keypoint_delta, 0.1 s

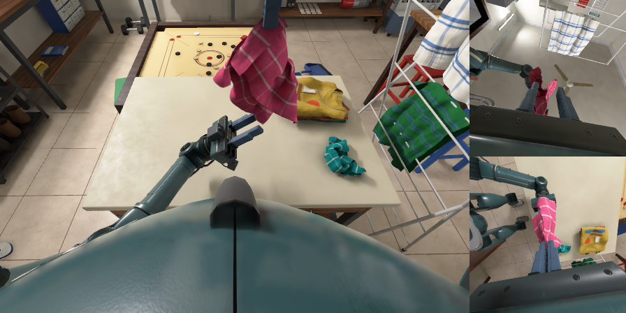R 52 140 346, 0 100 0, -2 0 100, 3. L 49 362 346, 79 -61 1, 0 0 100, 36. Base. Head 0 55. Camera 1352, 0 82 57, 100 0 0

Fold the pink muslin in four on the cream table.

R500500500500501505500501496 L513489500500501500500501500 B500500500
